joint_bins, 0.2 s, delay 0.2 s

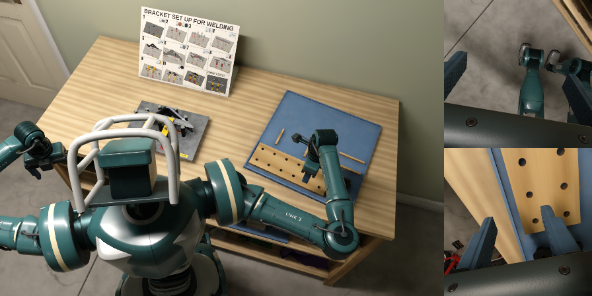R joints 88 138 -85 124 -86 92 -58, 121 -543 113, 1 1 -100, 69 -72 0, 51. L joints 102 70 -90 127 -79 97 -122, 347 269 156, 0 0 -100, 0 -100 0, 110. Torso joints 374. Base. Camera -363 -70 1200, 52 -17 -84, -29 -96 1

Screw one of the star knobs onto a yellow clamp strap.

127 129 126 98 127 126 74 119 130 128 129 127 130 130 128 255 125 128 128 128
